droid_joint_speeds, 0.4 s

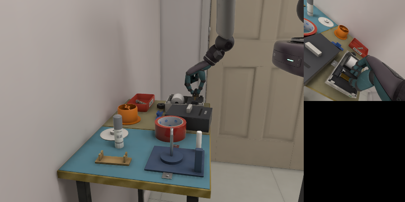R joints 27 54 -22 121 -54 -44 28, 392 -237 88, 0 0 -100, 99 -13 0, 10, tips 15 31 124, 23 56 125, 6 56 126, -10 42 56, -22 42 51. Torso joints 897. Camera 484 794 387, 9 -94 -32, -100 -9 -2

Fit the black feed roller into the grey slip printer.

[-0.01, 0.00, 0.00, 0.00, 0.01, 0.00, 0.00, 1.00, 0.000, 0.000, 0.000, 0.000, 0.000, 0.000, 0.000, 0.000, 0.000, 0.000, 0.000, 0.000, 0.000, 0.000, 0.000, 0.000]
